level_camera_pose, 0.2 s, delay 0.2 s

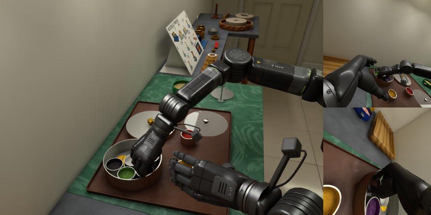R -59 623 600, -23 96 15, -57 -1 -82, 9, tips 15 30 124, 15 63 125, 7 44 74, -10 40 66, -21 39 59. L 84 416 422, -9 50 86, 97 24 -4, 96, tips 15 12 123, 21 -106 124, 4 -106 125, -13 -107 122, -28 -104 102. Camera 676, -1 54 84, 100 1 0
R485656400477596515443499418009t500500500i500500500m500500500r500500500l500500500 L521604355491550586597524496096t500500500i500500500m500500500r500500500l500500500

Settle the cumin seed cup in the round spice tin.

R486656401477596515443500418013t500497500i499503501
